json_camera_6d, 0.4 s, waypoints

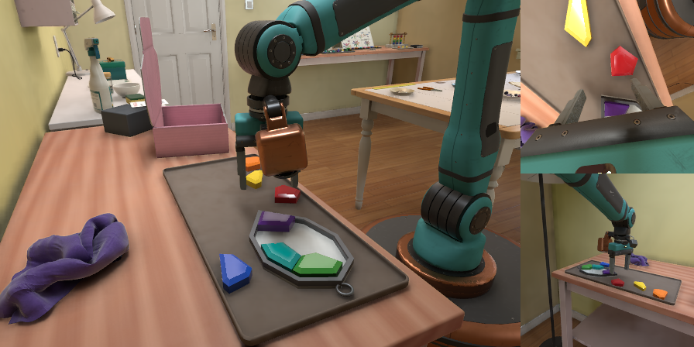R 16 13 637, 2 92 40, 100 -5 7, 82. Camera 326, -1 -91 -40
{"arm": {"position": [0.016, 0.013, 0.637], "rotation": [-0.080, -0.399, 0.914, 0.997, -0.049, 0.066], "gripper": 0.082}}

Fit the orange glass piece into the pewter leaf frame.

{"arm": {"position": [-0.013, -0.049, 0.789], "rotation": [-0.616, -0.306, 0.725, 0.787, -0.260, 0.559], "gripper": 0.082}}
